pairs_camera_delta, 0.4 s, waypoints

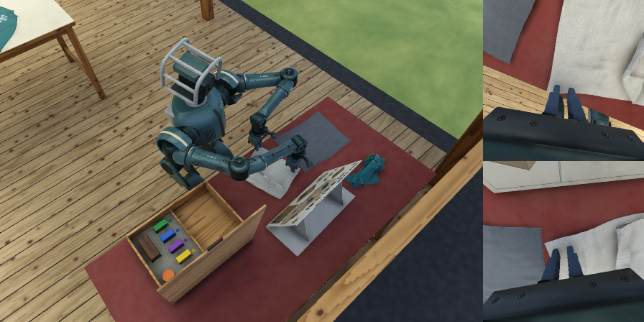R 263 37 1726, 3 56 82, -62 66 -43, 15. L 87 -73 1807, 3 57 82, -61 66 -44, 16. Base. Camera 1485, -3 -57 -82

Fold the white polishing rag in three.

R: position x=+14 y=-14 z=+28 rotation rx=+0.0 ry=+0.1 rz=-0.1 | L: position x=+13 y=-8 z=+24 rotation rx=+0.1 ry=+0.1 rz=+0.1 | base forward=+0 left=+0 turn_left=+0.0
